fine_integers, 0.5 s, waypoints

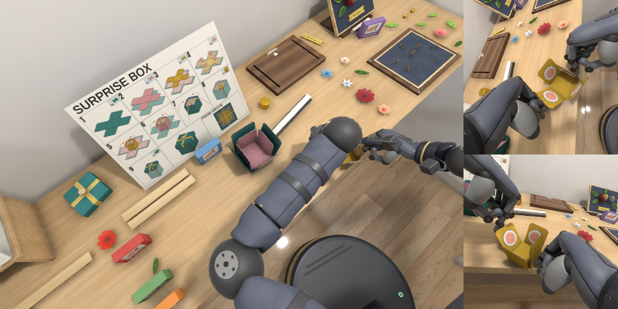R 449 -112 19, 20 40 -89, 98 -14 16, 0, tips 21 44 80, 17 48 124, 6 44 74, -10 40 66, -22 38 60. L 489 0 50, -22 7 -97, -74 64 21, 0, tips 21 -44 81, 18 -46 124, 6 -43 75, -10 -40 66, -23 -39 60. Base. Camera 361 328 653, 39 -14 -91, -45 -89 -6
44877,-11177,1888,-21544,-19454,-6418,0,2053,4363,8036,1714,4832,12436,598,4370,7447,-1028,4012,6642,-2233,3833,5995,48936,37,5049,12414,-26861,-2304,0,2071,-4408,8051,1791,-4589,12386,629,-4331,7456,-1017,-4020,6582,-2251,-3900,5982,0,0,0

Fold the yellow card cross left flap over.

44871,-11169,1903,-21528,-19460,-6421,0,2056,4373,7985,1689,5273,12586,585,4362,7466,-1030,4013,6634,-2215,3836,6010,47485,-4437,6093,11692,-27478,-2980,0,2075,-4462,8066,1691,-4789,12486,612,-4290,7428,-1019,-4020,6574,-2243,-3828,5952,5,0,-2
